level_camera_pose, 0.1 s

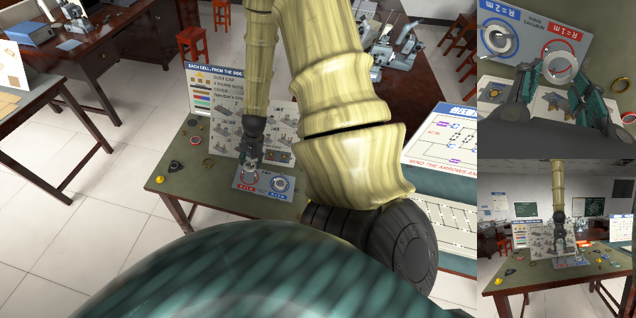R 53 731 530, 0 100 -1, -96 0 27, 55. Base. Head -38 54. Camera 832, 0 81 59, 100 0 0
R513683382500600499404500527055 B500500500 E500500

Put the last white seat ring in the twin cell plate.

R514686383500600500404500527046
